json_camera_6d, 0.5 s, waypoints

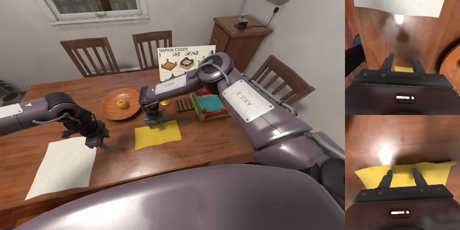R -106 68 735, 0 56 83, 98 -17 12, 56. L -333 136 581, 0 56 83, -20 -81 55, 49. Base. Head -12 56. Camera 671, 0 -56 -83
{"right": {"position": [-0.106, 0.068, 0.735], "rotation": [-0.206, -0.813, 0.545, 0.979, -0.169, 0.118], "gripper": 0.056}, "left": {"position": [-0.333, 0.136, 0.581], "rotation": [-0.980, 0.166, -0.112, -0.200, -0.811, 0.550], "gripper": 0.049}, "base": [0.000, 0.000, 0.000], "head": [-0.208, 0.976]}

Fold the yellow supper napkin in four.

{"right": {"position": [-0.106, 0.070, 0.739], "rotation": [-0.206, -0.813, 0.545, 0.979, -0.168, 0.118], "gripper": 0.056}, "left": {"position": [-0.333, 0.136, 0.581], "rotation": [-0.980, 0.166, -0.113, -0.200, -0.811, 0.550], "gripper": 0.049}, "base": [0.000, 0.000, 0.000], "head": [-0.209, 0.976]}
